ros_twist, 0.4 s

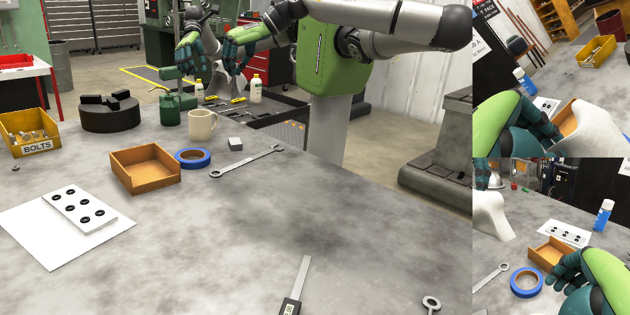R 516 -10 1140, -21 45 -87, 77 62 14, 40, tips 15 19 124, 21 74 125, 4 74 125, -12 75 122, -27 77 109. L 496 266 1197, 21 -20 -95, -96 15 -25, 5, tips 16 -29 125, 22 -49 125, 3 -48 126, -12 -47 122, -28 -49 109. Camera 799 1168 1398, -30 -85 -43, -94 33 1

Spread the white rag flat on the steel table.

right_twist: {linear: {x: 0.000, y: 0.000, z: 0.000}, angular: {x: 0.00, y: 0.00, z: 0.00}}
right_gripper: {position: 0.040}
right_thumb: {thumb_x: 0.000, thumb_y: 0.000, thumb_z: 0.000}
right_index: {index_x: 0.000, index_y: 0.000, index_z: 0.000}
right_middle: {middle_x: 0.000, middle_y: 0.000, middle_z: 0.000}
right_ring: {ring_x: 0.000, ring_y: 0.000, ring_z: 0.000}
right_little: {little_x: 0.000, little_y: 0.000, little_z: 0.000}
left_twist: {linear: {x: 0.004, y: -0.010, z: 0.008}, angular: {x: -0.02, y: -0.01, z: -0.01}}
left_gripper: {position: 0.000}
left_thumb: {thumb_x: 0.000, thumb_y: 0.000, thumb_z: 0.000}
left_index: {index_x: 0.000, index_y: 0.000, index_z: 0.000}
left_middle: {middle_x: 0.000, middle_y: 0.000, middle_z: 0.000}
left_ring: {ring_x: 0.000, ring_y: 0.000, ring_z: 0.000}
left_little: {little_x: 0.000, little_y: 0.000, little_z: 0.000}
